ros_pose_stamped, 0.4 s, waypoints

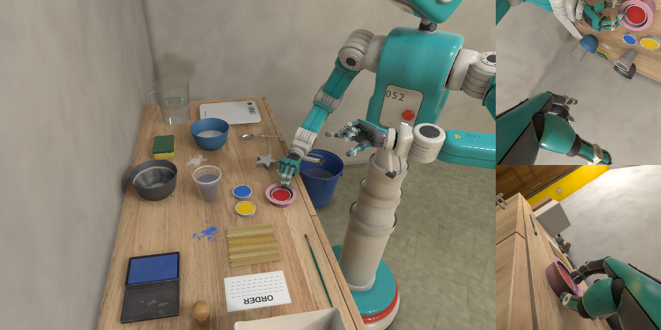R 323 -182 24, 65 11 -75, 74 12 66, 19, tips 10 16 82, 15 45 83, 4 45 83, -6 27 44, -14 25 40. L 377 -43 241, 84 -54 -4, 54 84 0, 47, tips 10 8 81, 10 -69 82, 4 -28 50, -7 -27 44, -14 -25 40. Camera 944 151 618, -64 -48 -60, -60 80 -1
right_pose: {position: {x: 0.3234, y: -0.1823, z: 0.0245}, orientation: {x: 0.607, y: 0.713, z: 0.267, w: 0.227}}
right_gripper: {position: 0.0189}
right_thumb: {thumb_x: 0.0099, thumb_y: 0.0165, thumb_z: 0.0822}
right_index: {index_x: 0.0154, index_y: 0.0454, index_z: 0.0829}
right_middle: {middle_x: 0.0043, middle_y: 0.0452, middle_z: 0.0825}
right_ring: {ring_x: -0.0065, ring_y: 0.0267, ring_z: 0.0440}
right_little: {little_x: -0.0137, little_y: 0.0255, little_z: 0.0396}
left_pose: {position: {x: 0.3771, y: -0.0427, z: 0.2411}, orientation: {x: 0.203, y: 0.692, z: -0.196, w: 0.664}}
left_gripper: {position: 0.0466}
left_thumb: {thumb_x: 0.0100, thumb_y: 0.0076, thumb_z: 0.0812}
left_index: {index_x: 0.0098, index_y: -0.0694, index_z: 0.0817}
left_middle: {middle_x: 0.0037, middle_y: -0.0285, middle_z: 0.0496}
left_ring: {ring_x: -0.0068, ring_y: -0.0266, ring_z: 0.0439}
left_little: {little_x: -0.0144, little_y: -0.0254, little_z: 0.0396}

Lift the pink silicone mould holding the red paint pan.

right_pose: {position: {x: 0.3266, y: -0.1821, z: 0.0208}, orientation: {x: 0.608, y: 0.713, z: 0.267, w: 0.227}}
right_gripper: {position: 0.0166}
right_thumb: {thumb_x: 0.0099, thumb_y: 0.0194, thumb_z: 0.0822}
right_index: {index_x: 0.0154, index_y: 0.0429, index_z: 0.0829}
right_middle: {middle_x: 0.0043, middle_y: 0.0427, middle_z: 0.0825}
right_ring: {ring_x: -0.0073, ring_y: 0.0267, ring_z: 0.0436}
right_little: {little_x: -0.0139, little_y: 0.0260, little_z: 0.0390}
left_pose: {position: {x: 0.3771, y: -0.0427, z: 0.2408}, orientation: {x: 0.202, y: 0.692, z: -0.197, w: 0.664}}
left_thumb: {thumb_x: 0.0099, thumb_y: 0.0076, thumb_z: 0.0813}
left_index: {index_x: 0.0097, index_y: -0.0695, index_z: 0.0820}
left_middle: {middle_x: 0.0037, middle_y: -0.0282, middle_z: 0.0498}
left_ring: {ring_x: -0.0069, ring_y: -0.0267, ring_z: 0.0442}
left_little: {little_x: -0.0138, little_y: -0.0254, little_z: 0.0404}
